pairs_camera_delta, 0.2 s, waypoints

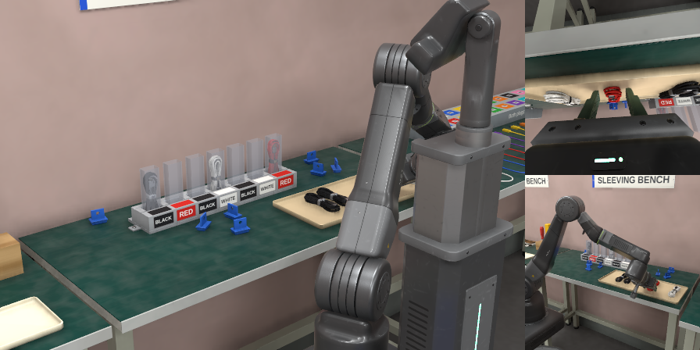R 334 30 1950, -46 40 79, -79 22 -57, 48. Base. Camera 739, -1 -94 -35

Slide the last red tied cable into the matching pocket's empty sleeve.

position x=+0 y=+3 z=+2 rotation rx=-0.1 ry=+0.0 rz=+0.0
